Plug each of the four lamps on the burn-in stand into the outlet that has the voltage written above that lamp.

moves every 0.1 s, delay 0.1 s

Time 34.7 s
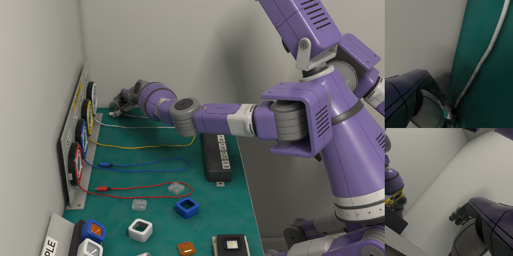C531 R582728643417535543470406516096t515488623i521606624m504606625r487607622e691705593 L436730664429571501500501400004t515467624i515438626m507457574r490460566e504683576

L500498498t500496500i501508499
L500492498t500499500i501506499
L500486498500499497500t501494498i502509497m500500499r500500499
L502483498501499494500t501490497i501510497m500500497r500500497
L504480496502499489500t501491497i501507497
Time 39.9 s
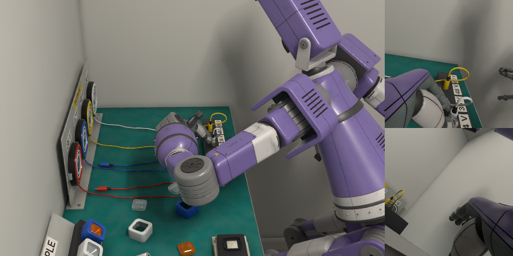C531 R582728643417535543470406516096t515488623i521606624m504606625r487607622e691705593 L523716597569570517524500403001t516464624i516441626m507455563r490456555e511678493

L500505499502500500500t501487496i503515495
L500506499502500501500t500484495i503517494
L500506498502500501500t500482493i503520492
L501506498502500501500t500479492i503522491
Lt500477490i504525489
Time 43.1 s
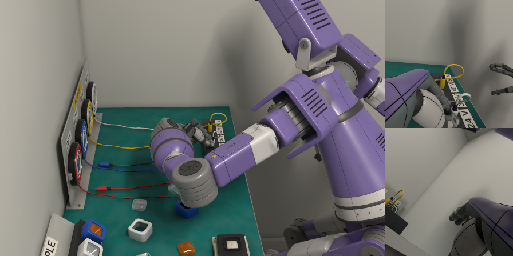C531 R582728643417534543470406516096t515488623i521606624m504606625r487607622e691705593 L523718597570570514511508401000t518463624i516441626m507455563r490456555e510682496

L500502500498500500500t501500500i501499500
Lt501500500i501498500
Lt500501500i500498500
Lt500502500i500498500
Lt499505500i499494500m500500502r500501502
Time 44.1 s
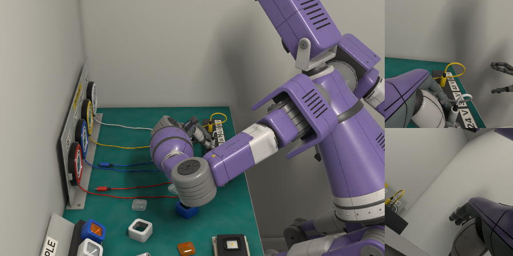C531 R582728643417535543470406516096t515488623i521606624m504606625r487607622e691705593 L523719597571570511511505401013t516473624i515433625m507456569r490459562e509682497

L491496499500500501500
L488487498500500503500
L484478497500500507500m500500501
L478470496499501510500
L473466495499501512500
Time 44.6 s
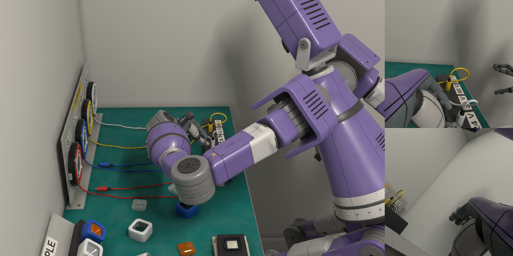C531 R582728643417535543470406516096t515488623i521606624m504606625r487607622e691705593 L517714597567574512511506401013t516473624i515433625m506457573r490459566e509680497

L474470496499501515500
L477478496499501517500
L480484497499501518500
L483489497499501518500
L483491497499502518500
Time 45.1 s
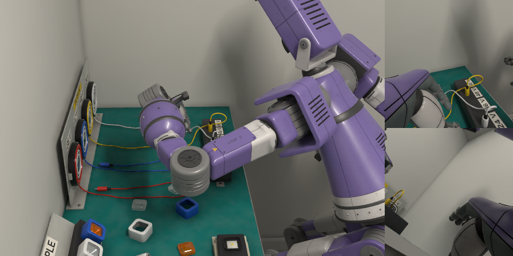C531 R582728643417535543470406516096t515488623i521606624m504606625r487607622e691705593 L504700594544589509508506400013t516473624i515433625m506457574r490459566e507675498

L483492496500502518500
L482493496500501518500e501491497
L481494496499501518500
L480497496499501518500
L479499496499501518500
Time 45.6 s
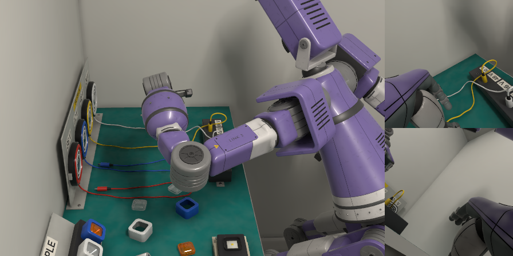C531 R582728643417535543470406516096t515488623i521606624m504606625r487607622e691705593 L493696592512599507503507400013t516473624i515433625m506457574r490459566e507671497

L478502495499501519500
L477504495499502519500
L476507495499502518500
L474510495499501518500
L474512495500501519500
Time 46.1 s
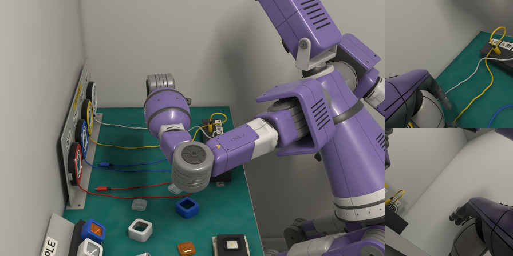C531 R582728643417535543470406516096t515488623i521606624m504606625r487607622e691705593 L479698589478597505498505400013t516473624i515433625m506457574r490459566e508670495

L474515495500501519500
L473517495499501519500
L471519494499501518500
L471521494499501518500
L472522494499501517500
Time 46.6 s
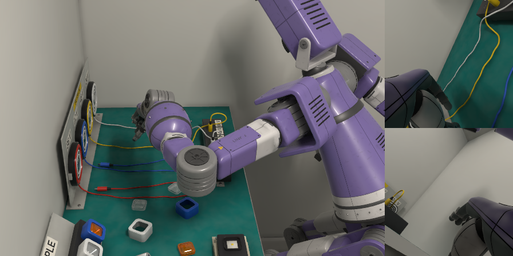C531 R582728643417535543470406516096t515488623i521606624m504606625r487607622e691705593 L463706587447585504495502400013t516473624i515433625m506457574r490459566e511671491

L476520495499501514500
L481516496500501511500
L490509498500501506500
L497503499500500502500
hold
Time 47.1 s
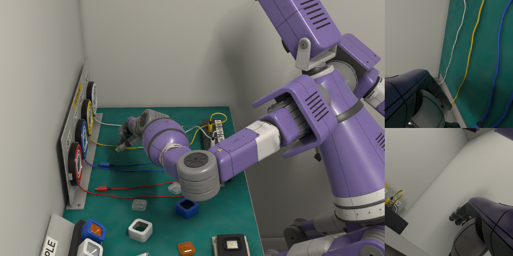C531 R582728643417535543469406516096t515488623i521606624m504606625r487607622e691705593 L451714584429571505493500400013t516473624i515433625m506457574r490459566e512673491

hold
L502511501
L504523501500499500500
L505528501
L506527501
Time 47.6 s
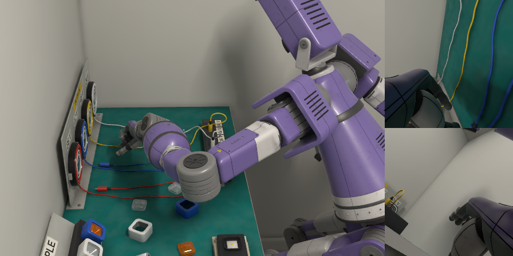C531 R582728643417535543469406516096t515488623i521606624m504606625r487607622e691705593 L452719584429570504494500400013t516473624i515433625m506457574r490459566e512674491

L504521501
L501516500
L497512499
L494509499
L490505499
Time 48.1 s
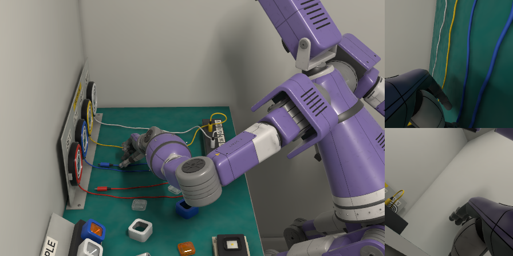C531 R582728643417535543469406516096t515488623i521606624m504606625r487607622e691705593 L453729585429570504494500400013t516473624i515433625m506457574r490459566e512678492

L488501498
L486501497500499500500
L485501498
L485501498
L485501499t500501501e496497504
